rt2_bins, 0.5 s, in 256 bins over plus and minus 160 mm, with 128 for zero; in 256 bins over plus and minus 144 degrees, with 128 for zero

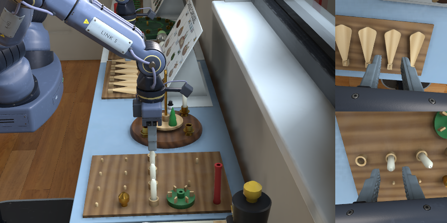R 461 -397 104, 0 0 -100, -1 -100 0, 34. L 394 185 124, 0 0 -100, 0 -100 0, 30. Base. Camera 442 -1519 743, 5 90 -44, 100 -6 -1

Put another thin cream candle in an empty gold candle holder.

0 128 129 117 128 128 128 176 128 128 128 128 128 128 185 128 128 128
